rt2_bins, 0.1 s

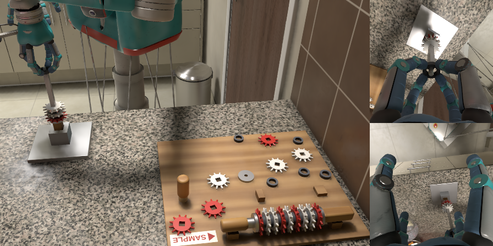R 350 60 1178, 0 0 -100, 0 100 0, 126, tips 0 -73 123, 72 0 123, 0 72 123, -72 0 123. L 449 271 1122, -2 0 -100, 58 -82 -1, 22, tips 0 17 122, 17 0 122, 0 -18 122, -18 0 122. Base. Camera 801 1115 1568, -57 -57 -59, -70 71 0

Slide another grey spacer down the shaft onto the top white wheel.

0 128 128 128 128 128 128 0 128 128 128 128 128 128 128 128 128 128 128 128 128 128 126 128 128 128 241 128 128 128 128 128 128 128 128 128 128 128 128 128 128 128
